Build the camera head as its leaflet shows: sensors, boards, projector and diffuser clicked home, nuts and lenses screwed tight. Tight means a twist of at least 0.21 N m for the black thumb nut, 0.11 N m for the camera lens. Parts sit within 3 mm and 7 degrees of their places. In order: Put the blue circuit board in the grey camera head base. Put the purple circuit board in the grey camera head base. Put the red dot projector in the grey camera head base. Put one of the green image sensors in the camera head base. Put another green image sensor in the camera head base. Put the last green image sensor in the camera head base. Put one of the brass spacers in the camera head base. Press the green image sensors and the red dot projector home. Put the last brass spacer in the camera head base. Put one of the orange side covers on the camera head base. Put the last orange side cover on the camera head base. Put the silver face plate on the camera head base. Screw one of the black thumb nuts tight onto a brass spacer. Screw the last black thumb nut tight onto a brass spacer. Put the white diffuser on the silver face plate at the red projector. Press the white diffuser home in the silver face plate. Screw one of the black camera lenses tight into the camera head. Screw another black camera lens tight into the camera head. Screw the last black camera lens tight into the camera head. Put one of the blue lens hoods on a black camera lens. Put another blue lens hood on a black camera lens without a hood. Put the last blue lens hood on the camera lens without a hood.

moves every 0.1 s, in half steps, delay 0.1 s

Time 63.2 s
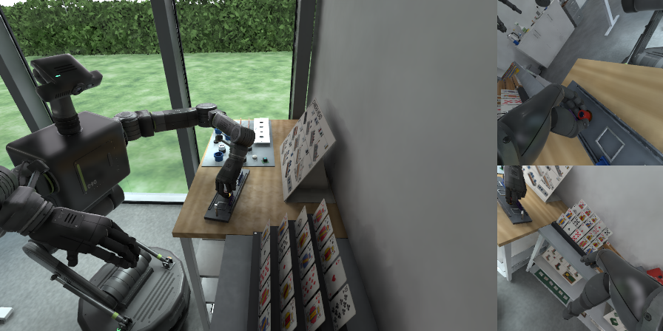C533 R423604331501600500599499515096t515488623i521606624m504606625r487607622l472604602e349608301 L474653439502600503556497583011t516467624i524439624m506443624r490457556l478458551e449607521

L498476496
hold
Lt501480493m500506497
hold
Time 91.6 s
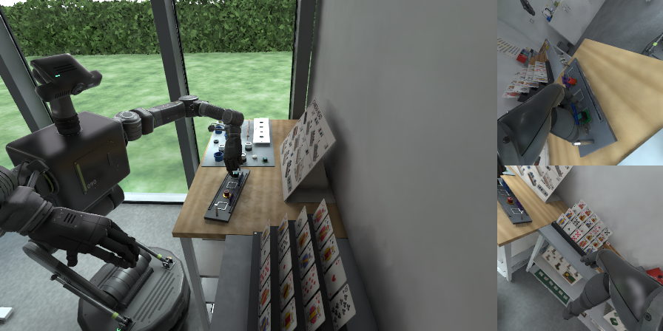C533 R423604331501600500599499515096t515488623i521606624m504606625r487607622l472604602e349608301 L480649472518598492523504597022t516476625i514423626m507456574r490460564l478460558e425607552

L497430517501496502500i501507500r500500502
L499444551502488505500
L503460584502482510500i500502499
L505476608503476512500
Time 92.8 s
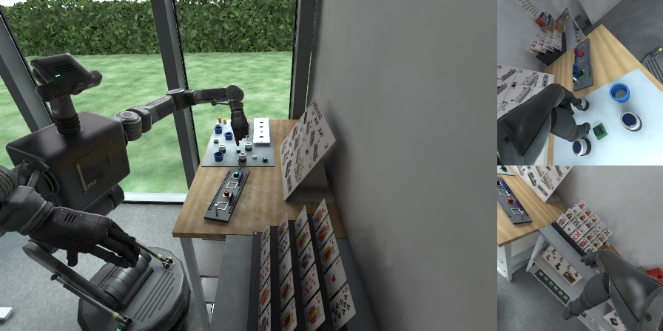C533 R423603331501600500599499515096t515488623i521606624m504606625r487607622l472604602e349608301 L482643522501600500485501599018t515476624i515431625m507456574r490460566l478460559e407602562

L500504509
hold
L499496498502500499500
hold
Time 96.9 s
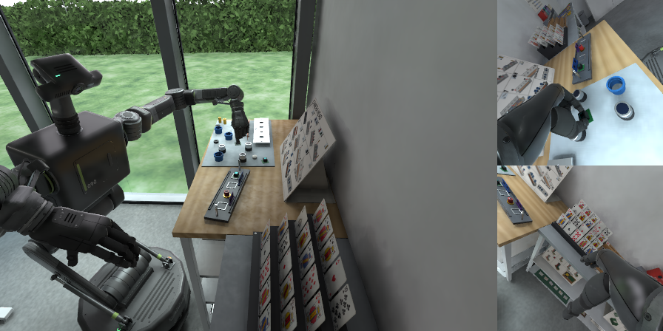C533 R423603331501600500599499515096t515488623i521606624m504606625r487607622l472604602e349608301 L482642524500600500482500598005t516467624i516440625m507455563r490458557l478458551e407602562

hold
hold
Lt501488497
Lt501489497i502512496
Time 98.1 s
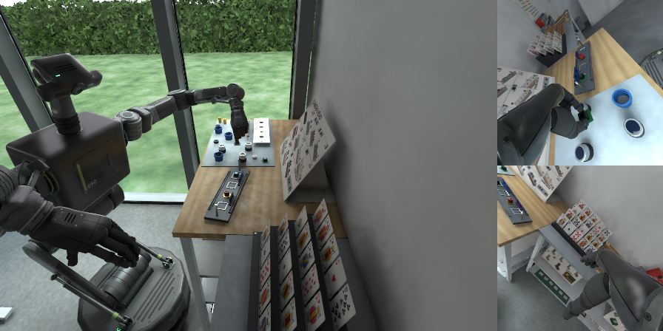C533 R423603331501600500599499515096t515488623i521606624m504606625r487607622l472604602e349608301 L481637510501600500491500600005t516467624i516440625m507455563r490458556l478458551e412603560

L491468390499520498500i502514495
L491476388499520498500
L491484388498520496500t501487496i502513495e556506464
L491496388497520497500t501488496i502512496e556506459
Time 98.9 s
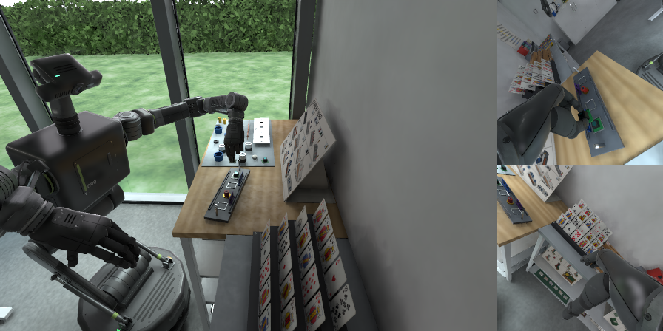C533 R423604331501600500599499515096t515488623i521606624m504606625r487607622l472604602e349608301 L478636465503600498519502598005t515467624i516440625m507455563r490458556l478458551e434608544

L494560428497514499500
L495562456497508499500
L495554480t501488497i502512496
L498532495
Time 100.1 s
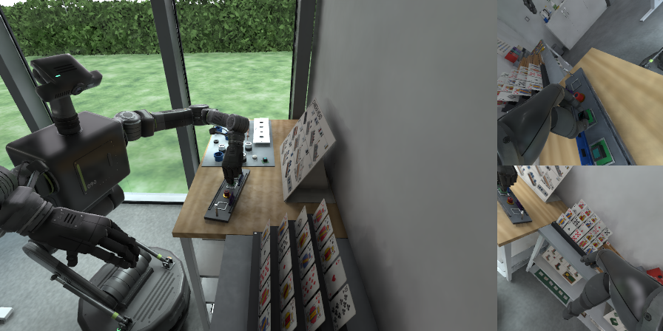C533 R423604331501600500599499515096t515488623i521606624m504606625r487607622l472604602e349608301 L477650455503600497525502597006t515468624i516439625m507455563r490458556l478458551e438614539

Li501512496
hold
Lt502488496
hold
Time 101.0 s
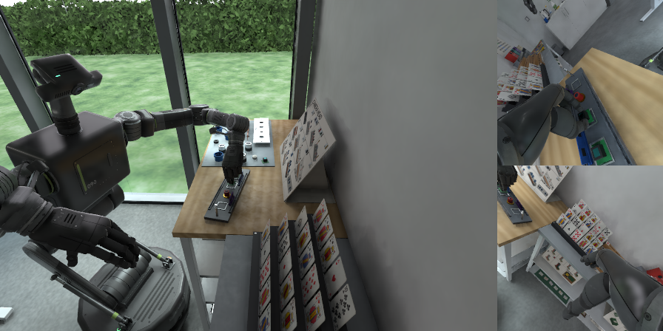C533 R423604331501600500599499515096t515488623i521606624m504606625r487607622l472604602e349608301 L477650455503600497525502597005t515468624i516440625m507455563r490458556l478458551e438614539

L500502500t501485496i502515495
L500506500t502484495
L498508501i503516494
L498508501t502485495i503515494
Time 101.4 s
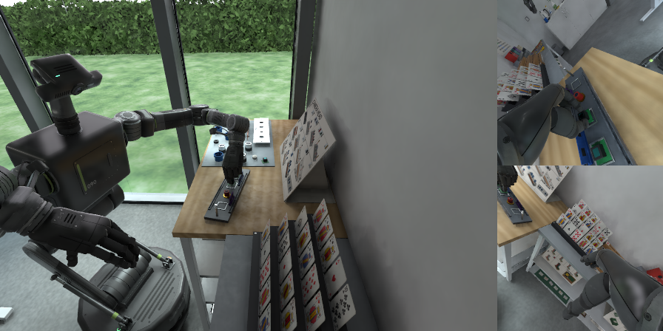C533 R423604331501600500599499515096t515488623i521606624m504606625r487607622l472604602e349608301 L477651455503600497525503597005t515467624i516440625m507455563r490458556l478458551e438614539

L498506501t501487496i502514495
L498506501
L498506501
hold
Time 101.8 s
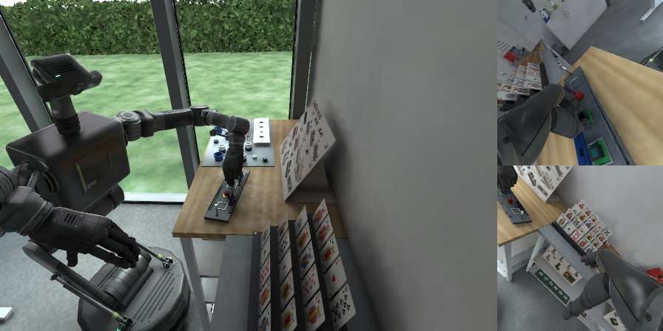C533 R423603331501600500599499515096t515488623i521606624m504606625r487607622l472604602e349608301 L477652455503600497525503597005t515467624i516440625m507455563r490458556l478458551e437615539

L498502501t501487496i502513496
hold
hold
hold
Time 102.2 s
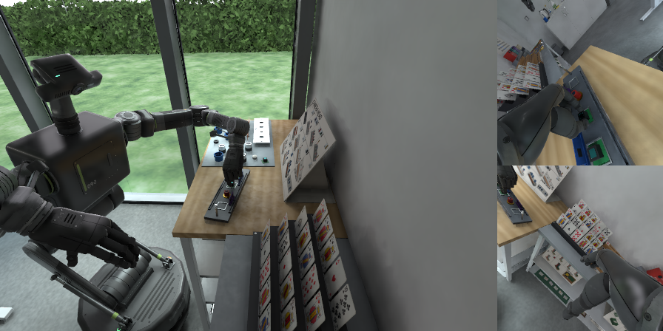C533 R423603331501600500599499515096t515488623i521606624m504606625r487607622l472604602e349608301 L477653455503600497525503597005t515467624i516440625m507455563r490458556l478458551e437615539

L498502501t502481493i504519492
L498506501t502477491i504523490e499494503
L498508501t502476491i504524490
L496508502500500500500t502474490i501526488
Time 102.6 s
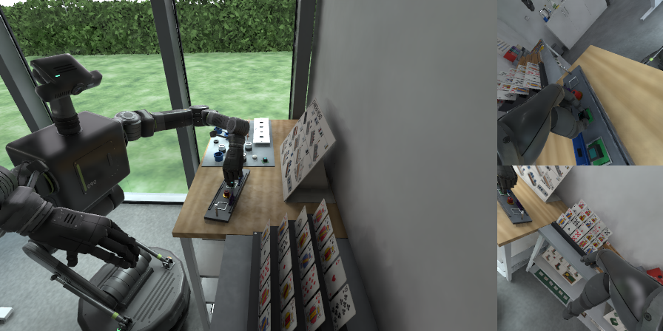C533 R423604331501600500599499515096t515488623i521606624m504606625r487607622l472604602e349608301 L478653455504600496525503597005t517467624i522440625m507455563r490458556l478458551e437614539

Lt501473489
Lt503474490
Lt504475490i505524489
hold
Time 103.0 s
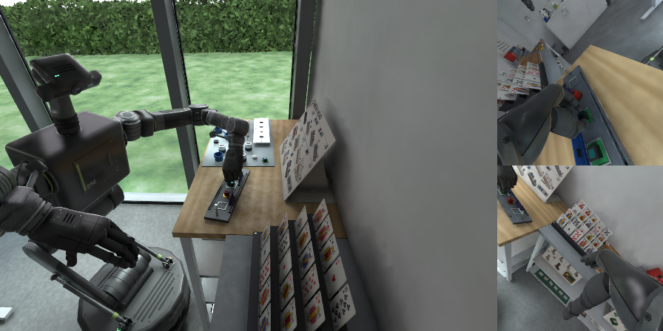C533 R423603331501600500599499515096t515488623i521606624m504606625r487607622l472604602e349608301 L477653455504600496525503597004t515467624i516441625m507455563r490458556l478458551e437614539

Lt503476491i504523490
hold
Lt503477491
L496506502
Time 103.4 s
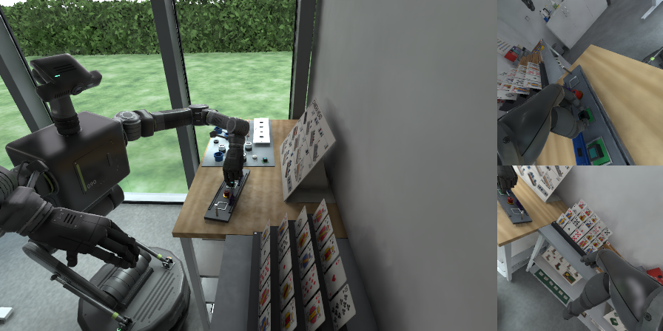C533 R423604331501600500599499515096t515488623i521606624m504606625r487607622l472604602e349608301 L478653455504600496524503597005t517467624i521441625m507455563r490458556l478458551e437614539

L495500502
L495498502
L495496502
hold
L494496501
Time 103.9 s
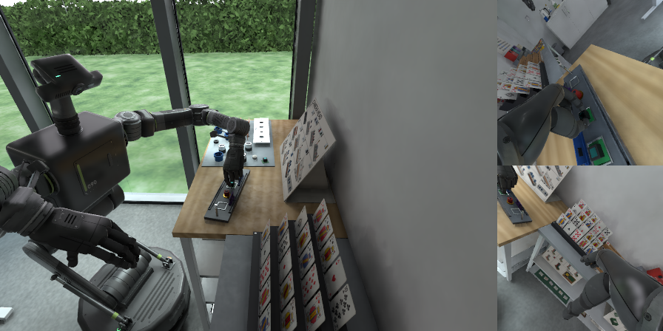C533 R423604331501600500599499515096t515488623i521606624m504606625r487607622l472604602e349608301 L478653455504600496524503597005t517467624i521440625m507455563r490458556l478458551e437614539

Lt502477492
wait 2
L496498502t501488496i499513495
L498500501t500500499i500501500
Lt500501500i500499500
L498498501t500501500i501499500
Lt500501500i501498500
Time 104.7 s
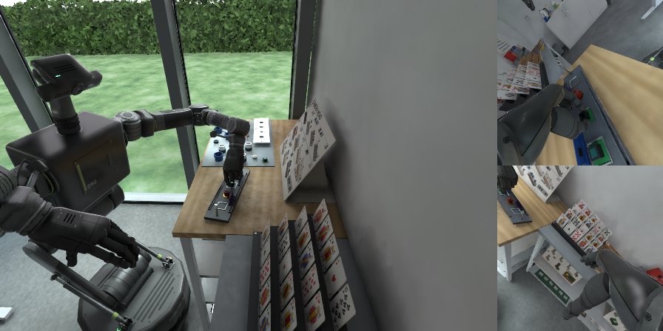C533 R423603331501600500599499515096t515488623i521606624m504606625r487607622l472604602e349608301 L478653455504600496525503597008t517470624i521438626m507455563r490458556l478458551e437614539

L498494501t500502500i501498500
L499472503t499507500i498493500m500501504r500500503l500501501
L503446507500498500500t499506500i496494500m500501506r500501504l501502505
L514432522499494498500t499504500i496496500m500500506r500503504l500501504
L526432539501488497500t499501500i497499500m499500506r500501505l500501503
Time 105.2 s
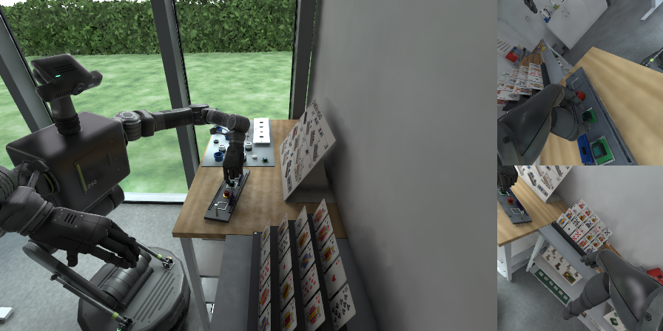C533 R423603331501600500599499515096t515488623i521606624m504606625r487607622l472604602e349608301 L478647456504600496524503597017t516475624i518432626m507456568r490458559l478460554e438612539

L543440562500482496500i498499500m499501505r500501505l500500502
L557450577501476493500t499500500i498500500m500501504
L567466588501474493500m500500502l501500502
L568480592501474493500i499500500r500500502e482484519
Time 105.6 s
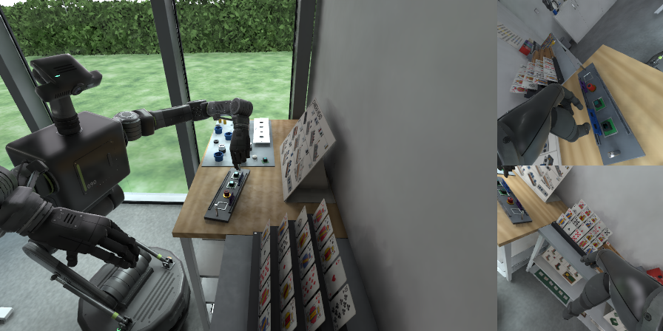C533 R423603331501600500599499515096t515488623i521606624m504606625r487607622l472604602e349608301 L488636468508600497511502599017t515476624i516431626m506457573r490460565l478460557e435608543

L569498594501472493500l500500502
L568514592502472490500
L567528590503474492500
L567532588503474492500
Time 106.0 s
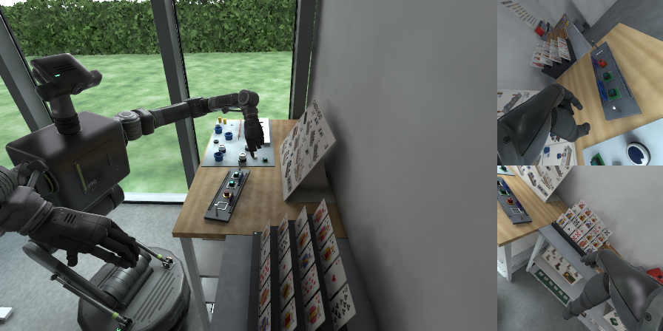C533 R423603331501600500599499515096t515488623i521606624m504606625r487607622l472604602e348608301 L503636487513599500492501600018t515476624i515431626m506456574r490460566l478460559e432607546

L556534575503478492500l501501501
L543534560504482494500
L522522534503490497500
L508508512
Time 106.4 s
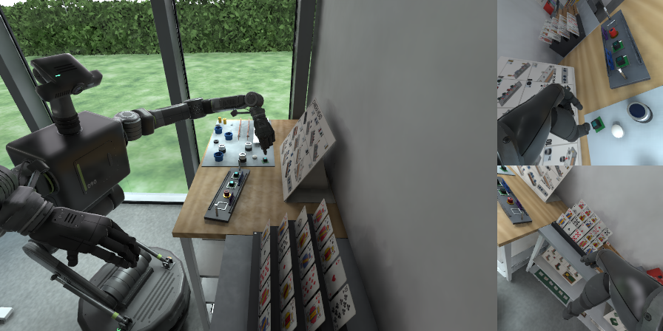C533 R423603331501600500599499515096t515488623i521606624m504606625r487607622l472604602e348608301 L514644501516599504478500597018t515476624i515431626m506456574r490460567l479461560e432609546

hold
hold
hold
hold
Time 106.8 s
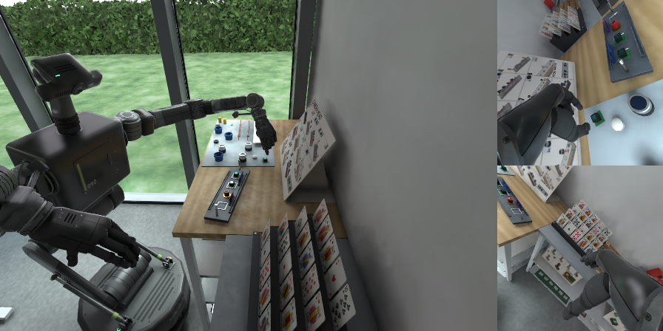C533 R423603331501600500599499515096t515488623i521606624m504606625r487607622l472604602e348608301 L515644502517598504477500597018t515476624i515431626m506456574r490460567l479461560e432609546

hold
L497496499
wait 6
L497518499
L496536500
L496542500500502500500
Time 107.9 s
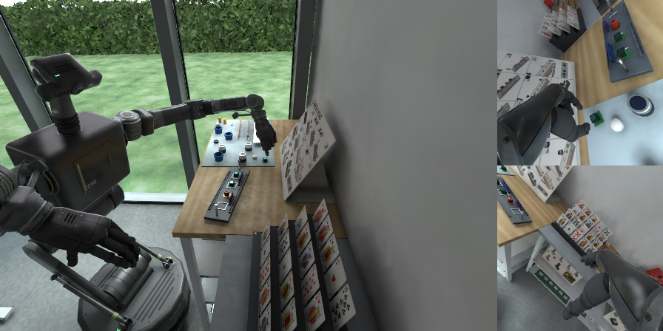C533 R423603331501600500599499515096t515488623i521606624m504606625r487607622l472604602e348608301 L514648501517598504477500597018t515476624i515431626m506456574r490460567l479461560e431610546

L496534502
L498528501
L498522501
L497512499e499496503
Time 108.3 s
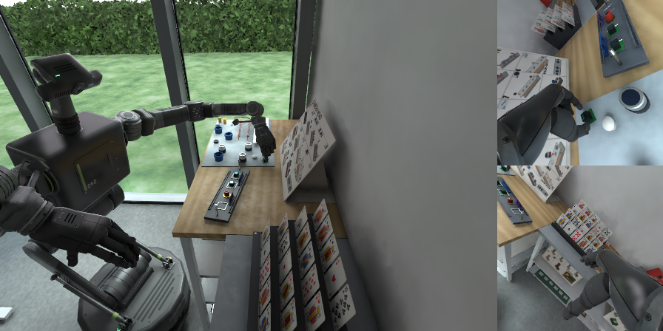C533 R423603331501600500599499515096t515488623i521606624m504606625r487607622l472604602e348608301 L514654502517598504478500598018t515476624i515431626m506456574r490460567l479461560e431612546

hold
hold
hold
hold
Lt500495500i500506500
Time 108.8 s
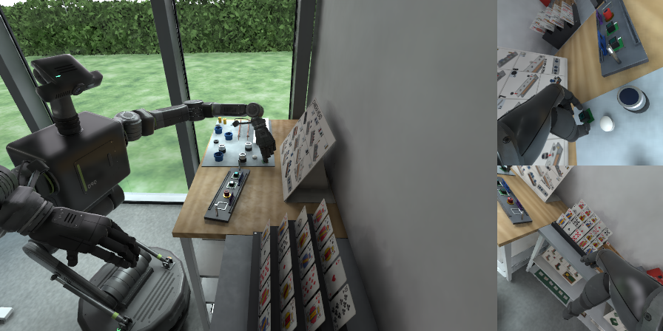C533 R423603331501600500599499515096t515488623i521606624m504606625r487607622l472604602e349608301 L514655502517598504478500598018t515476624i515431626m506456574r490460567l479461560e431611547

hold
Lt500495500i500507500
Lt500496500i500505500
Lt500496500
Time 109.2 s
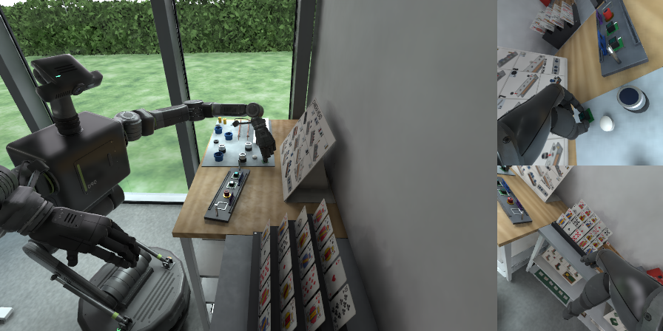C533 R423603331501600500599499515096t515488623i521606624m504606625r487607622l472604602e349608301 L514655502517598504478500598008t515470624i515438626m506456574r490460567l479461560e431611547

Lt500501500i501503499
Lt500495498i501508497m500500499r500500499l500500499
Lt501490497i502512496m500500497r500500497l500500497
Lt501486496i502512496l501500497
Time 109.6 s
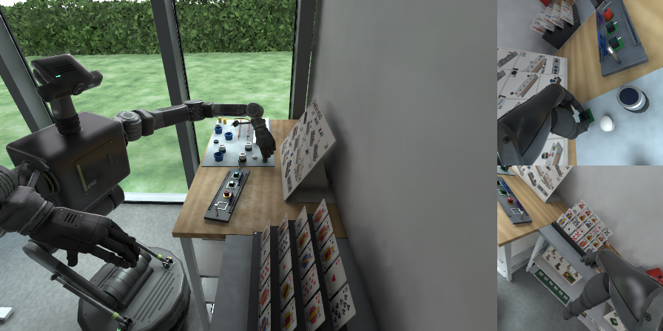C533 R423603331501600500599499515096t515488623i521606624m504606625r487607622l472604602e349608301 L514655502517598504478500598006t515470624i516441625m506456573r490460565l479461559e431611547

L498494501t502483495i503515495m500500497r500500497l501500497
L498482501m500500497r500500497l501500497
L498464501m500500497r500500497
L499446498t501486496m500500497r500500497l500500498
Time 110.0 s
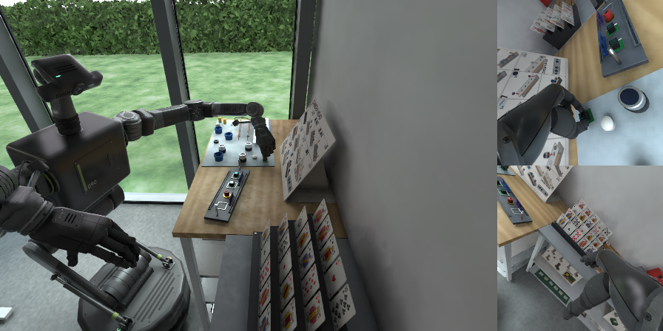C533 R423603331501600500599499515096t515488623i521606624m504606625r487607622l472604602e349608301 L514652502517598504478500598005t515469624i517441625m506456569r491460561l480461555e431611547

L497436499t502487496i501513495m500500497r500500497l500500498
L497444499t502488497i501512496m500500497l500499498
Lt502489497i501511497m500500497r499499498
L499490498t501490497i501510497m500500497l500499499
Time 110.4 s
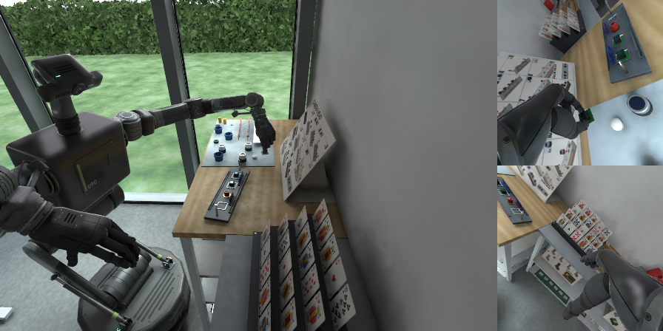C533 R423603331501600500599499515096t515488623i521606624m504606625r487607622l472604602e349608301 L514642502517598504478500598006t516469624i516441626m506456565r490460558l479460553e432608546

Lt501491498i501509497m500499498r500499498l500499499
Lt501493498i501508497r500499499
L496496495500498500500t501495498i501506498r500498499l500499499
L483492473500488500500t501495499i500505499m500500501l500499500
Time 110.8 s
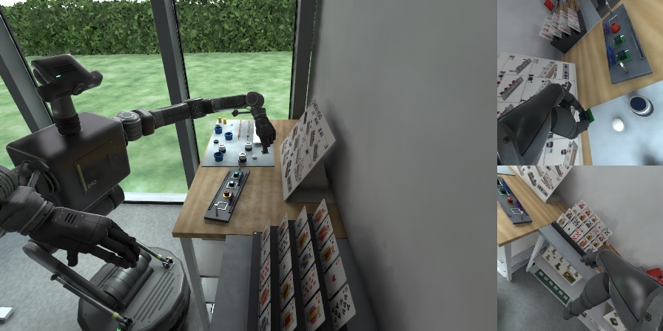C533 R423603331501600500599499515096t515488623i521606624m504606625r487607622l472604602e349608301 L514642501517598504478500597007t516470624i516441625m506455563r490459557l479459552e432608546

L466488445500478500500t501492498i500506498
L454484422499468498500t501489497i501510497
L449482413499464498500i502510497m500500499
L448482410497464499500
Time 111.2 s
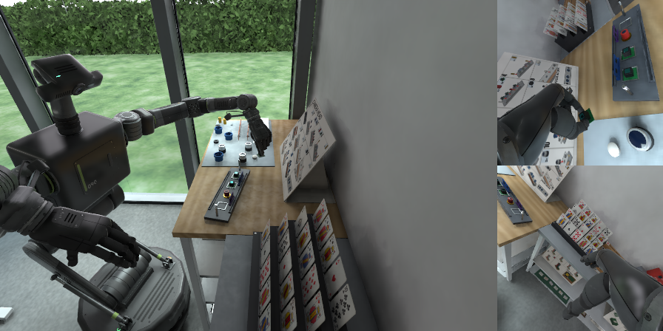C533 R423603331501600500599499515096t515488623i521606624m504606625r487607622l472604602e349608301 L506640488516598508459500591006t516469624i516441626m506455564r490458557l478458552e428608549

L446482406498462501500t501491498r500499499l500500499e506490495
L447484408498462501500i501509497
L449486407498462501500t501492498
L447492408498462501500i501508497
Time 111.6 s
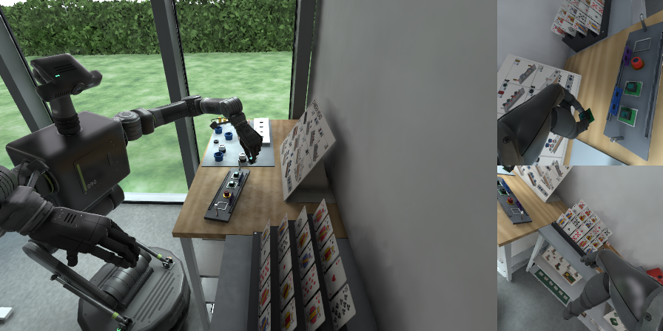C533 R423603331501600500599499515096t515488623i521606624m504606625r487607622l472604602e349608301 L496637470514598511437500578006t516469624i516441626m506455563r490457556l478458551e431606547

L447496408498462501500t501493498i501507498
L448498410499462498500t500493498l500500501
L450500411499462498500t500491498i501508498e559498427
L448504410500462500500i501509497e561496413
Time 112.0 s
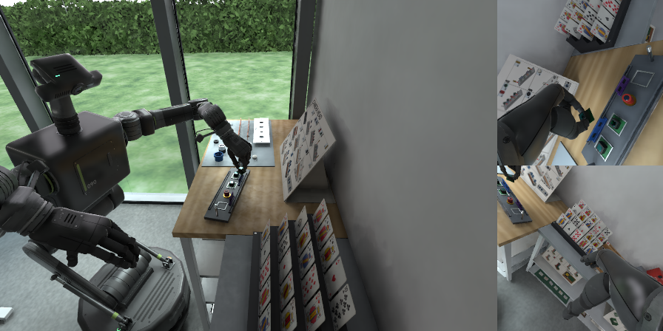C533 R423604331501600500599499515096t515488623i521606624m504606625r487607622l472604602e349608301 L486637452511598513419501559006t516469624i516440626m506455563r490457556l478458551e441607535

L447508408498462501500t500492498e561498397
L447508408498462501500t501493498i501508497e558500386
L449512411500462500500t501494498i501507498m500500501r499500501l501500500e551502380
L455522420500466500500e538508386
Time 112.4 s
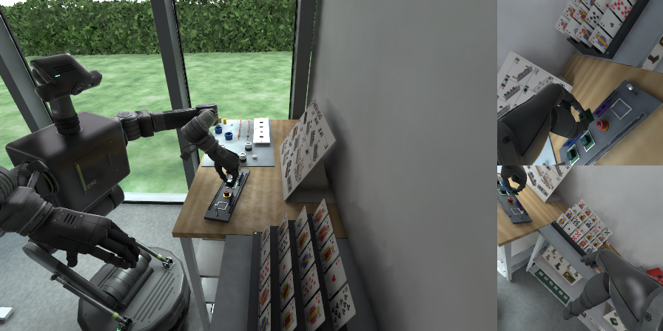C533 R423604331501600500599499515096t515488623i521606624m504606625r487607622l472604602e349608301 L475639434507599515407501536006t516469624i516441625m506455563r490457556l478458551e453607513

L460534432500472500500t500491498i501508498e526502402
L474546461500482500500t501490497i502510497e514500443
L490546487i502511497m500500499r500500499e503504479
L498532501t501491498i502510497
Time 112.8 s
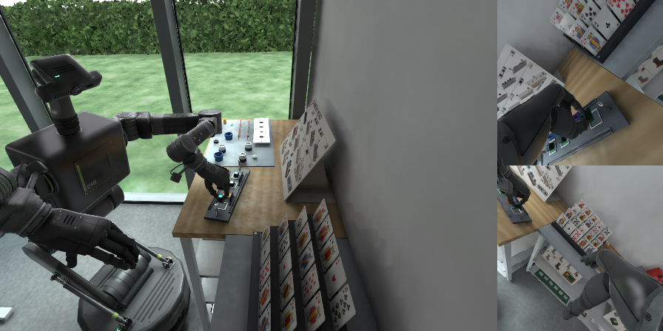C533 R423604330501600500599499515096t515488623i521606624m504606625r487607622l472604602e349608301 L470648424506598516403502523006t516469624i516440626m506455563r489457557l478458552e456607500

Lt500492498
Li501509497
Lt500493498i500508497
Li501507498m500500501
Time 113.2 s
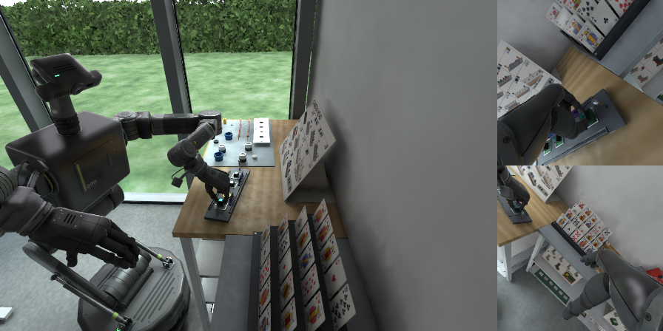C533 R423604331501600500599499515096t515488623i521606624m504606625r487607622l472604602e348608301 L470650424505599516403501523006t516469624i516441626m507455563r490457556l478458551e456608501

Lt501494498i501506498r500500501
Lt501492498i501508498
L500498504
Lt501490498i501510497r500500499
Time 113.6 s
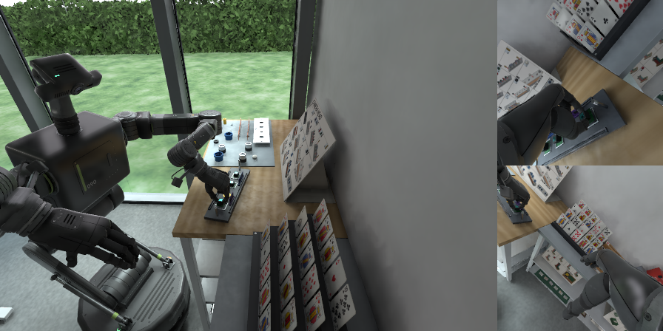C533 R423604331501600500599499515096t515488623i521606624m504606625r487607622l472604602e348608301 L470650424505599516403501523006t516469624i516440626m507455564r490457557l478458552e456608501

L500498504m500500499
Lt501492498i502509497
Lt500494499i501507498
Lt500495499i501505498m500500502r500500501l500500501
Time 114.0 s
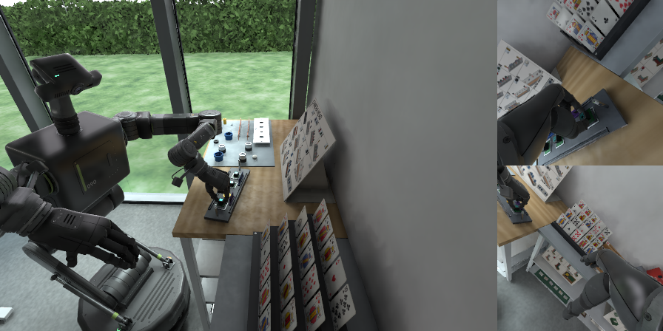C533 R423604331501600500599499515096t515488623i521606624m504606625r487607622l472604602e348608301 L470650425505599516403501523006t516469624i516441626m507455563r490457556l478458551e456608501

Lt500496499i500504499m500500503r500501502l500501502
Lt500497499i500503499m500501504r500501503
Lt500496499i500504499m500501503r500501503l501501502
hold
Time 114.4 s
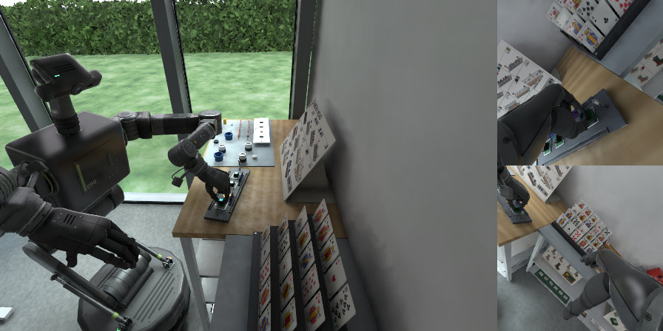C533 R423604331501600500599499515096t515488623i521606624m504606625r487607622l472604602e348608301 L470650425505599516403501523007t516470624i515440626m507456567r490458559l478460554e456608501

Lt501495499i501506499m500500501
Lt501494498
Li501506498r500500499
Lt500496499i500504498
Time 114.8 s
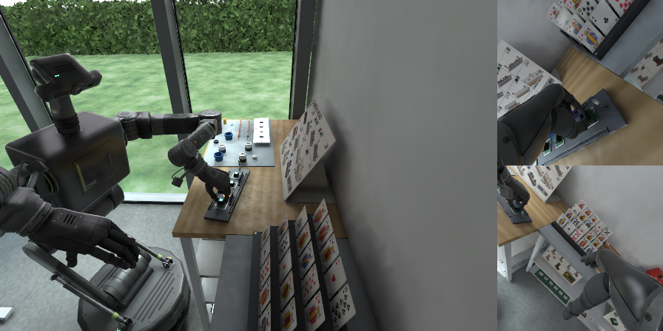C533 R423604331501600500599499515096t515488623i521606624m504606625r487607622l472604602e348608301 L470650425505599516403501523006t516469624i516440626m507456568r490459560l479460554e456608501

Lt500497500i500504499m500500501r500500501l500500501
Lt500494499i501506499
Lt501489497i502510497m500500499r500500499l500500499
Lt500492498i501509497m500500497r500499497l500499498
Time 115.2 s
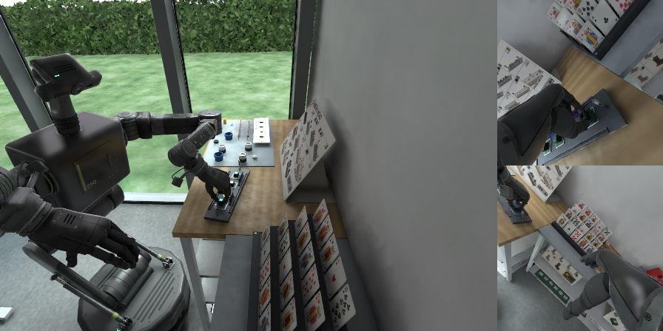C533 R423604331501600500599499515096t515488623i521606624m504606625r487607622l472604602e348608301 L470650425505599516403501523006t516469624i516441626m507456568r490459561l478460555e456608501

Lt500494499i501506498
Lt500496499i500505499m500500499r500500499
Lt500496499i500503499m500500501r500501501l501500501
Lt500497499m500500503r500501502l501501502
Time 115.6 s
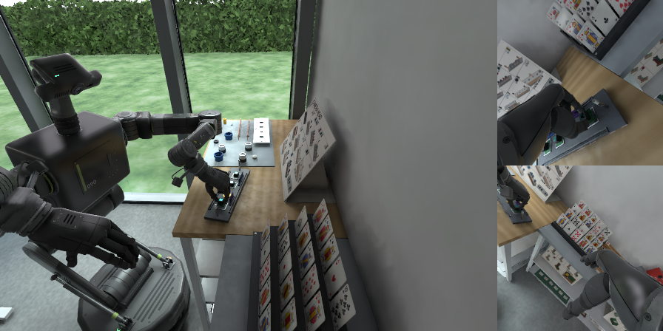C533 R423604331501600500599499515096t515488623i521606624m504606625r487607622l472604602e348608301 L470650425505599516403501523006t516470624i515440626m507456566r490458559l478459553e456608501

Li500503499r500501503l501501503
L499500503t500498499m499500503r500500503
L498504501t500496499r500500502
L498508501502502499500t500494499i501505499
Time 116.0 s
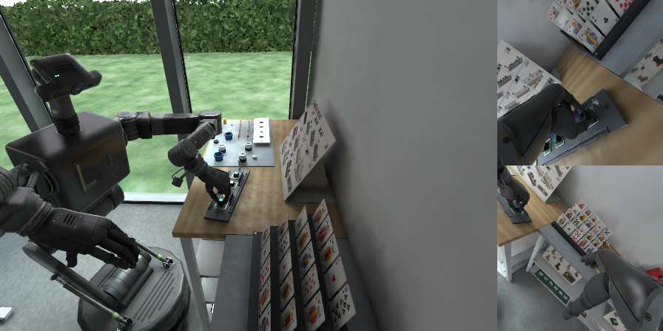C533 R423604331501600500599499515096t515488623i521606624m504606625r487607622l472604602e348608301 L470650425505599516403501523007t516470624i515440626m506456570r490459562l479460556e456608501

L498508501t500492498i501507498m500500499r500500499l500500499
L499506503i501508498m500500497r500500497l500500498
L499506503t501495499i501507498
L499506503t501496499i501506498
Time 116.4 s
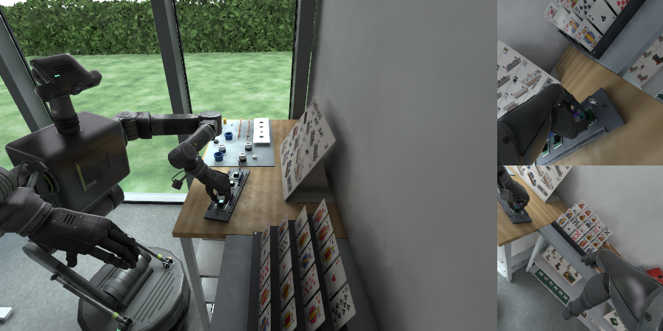C533 R423604331501600500599499515096t515488623i521606624m504606625r487607622l472604602e348608301 L470652424506598517403502524006t515469624i516440626m506456567r490459560l479460554e456609501

L499506503i501504498
Lt500497499i500503499m500500501r500500501l500500501
Lt500495499i500505499m500500502
Lt501491498i501509498m500500501
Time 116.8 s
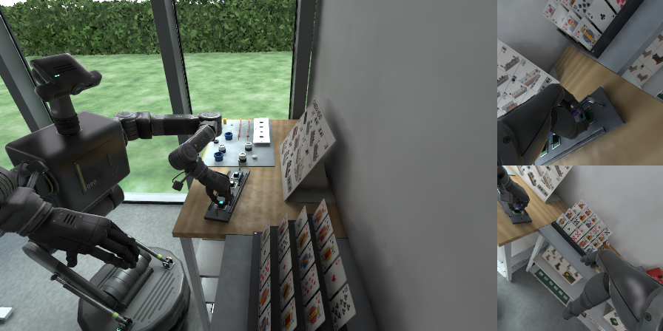C533 R423604331501600500599499515096t515488623i521606624m504606625r487607622l472604602e348608301 L470653424506598517403502524006t515469624i515440626m506456568r490459560l478460555e455610501

Lt501490498i502511497m500499498r500499498l500499498
Lt501492498i502509497m500500497l501499498
L499500503i501509497m500500497
L499502503t502487496i502513495m500500498r499499498l500499499
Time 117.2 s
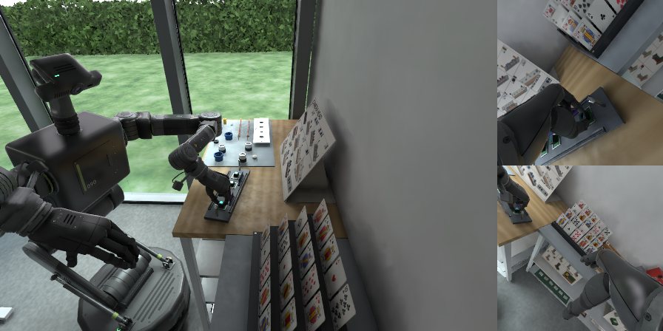C533 R423604331501600500599499515096t515488623i521606624m504606625r487607622l472604602e348608301 L470653425506598517403502524006t515469624i516441626m506456566r490458559l479459553e455610501

L499506503t501484495i502515494m500499498l500499498
L499508503t502483494i503516494m500499498r500499498
L498508501t502481494i503518494l500500499
L498508501t503480493i504519492
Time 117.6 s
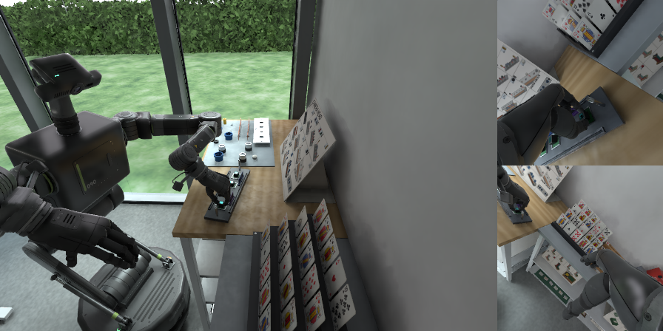C533 R423603331501600500599499515096t515488623i521606624m504606625r487607622l472604602e348608301 L470653425506598517403502524005t515468624i516441625m506455563r490457557l478458551e455610501

Li504520492
Li503519492
hold
hold
L498502501
